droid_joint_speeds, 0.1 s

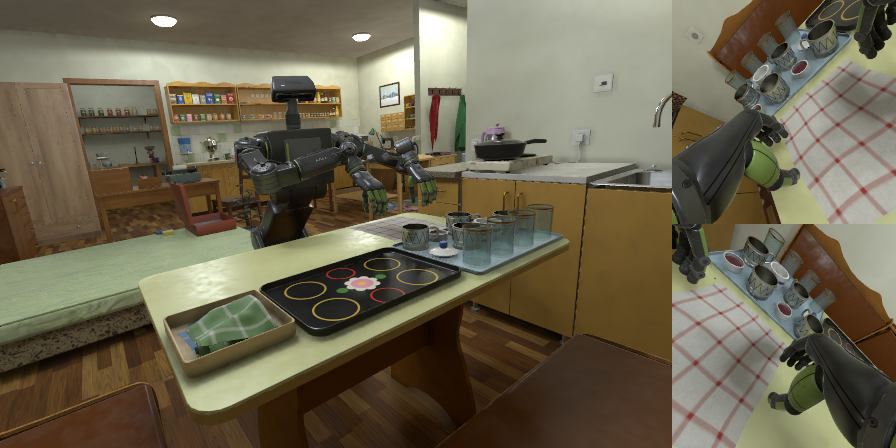R joints 74 10 -77 98 40 -90 68, 491 68 80, 0 -1 -100, 98 21 0, 51, tips 15 14 124, 21 80 125, 4 80 125, -12 80 122, -28 82 109. L joints 41 61 -35 119 52 -80 39, 474 284 79, -1 0 -100, -100 8 1, 51, tips 15 -14 124, 21 -80 126, 4 -80 125, -13 -81 121, -28 -83 110. Torso joints 289. Base. Camera 1462 -619 328, -85 47 -23, 50 87 -7

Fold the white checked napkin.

[-0.13, -0.11, -0.11, -0.16, -0.17, 0.13, 0.03, 0.46, 0.000, 0.000, 0.000, 0.000, 0.000, 0.000, 0.000, 0.000, 0.000, 0.000, 0.000, 0.000, 0.000, 0.000, 0.000, -0.19, 0.01, -0.04, -0.07, -0.14, 0.22, -0.01, 0.46, 0.000, 0.000, 0.000, 0.000, 0.000, 0.000, 0.000, 0.000, 0.000, 0.000, 0.000, 0.000, 0.000, 0.000, 0.000, 0.000, 0.000, 0.000, 0.00]
